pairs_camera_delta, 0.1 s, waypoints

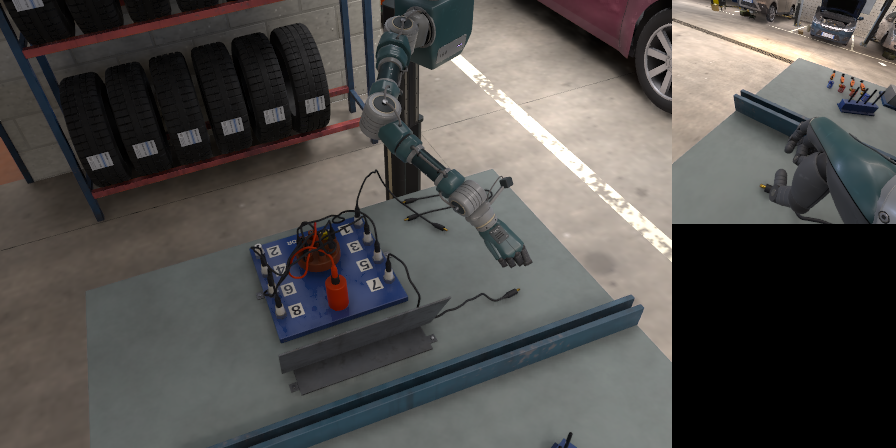R 474 86 1531, 46 50 73, 44 58 -68, 13, tips 17 27 106, 17 67 108, 6 43 74, -10 40 66, -22 39 59. Base. Camera 1283, -9 -73 -68

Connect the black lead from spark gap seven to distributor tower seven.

position x=+1 y=+5 z=+4 rotation rx=-0.2 ry=+0.0 rz=+0.2 grip=+1 thumb thumb_x=+0 thumb_y=-1 thumb_z=+0 index index_x=-1 index_y=+0 index_z=+0 middle middle_x=+0 middle_y=+1 middle_z=+1 ring ring_x=+0 ring_y=+0 ring_z=+0 little little_x=+0 little_y=+0 little_z=+0 | base forward=+0 left=+0 turn_left=-0.1
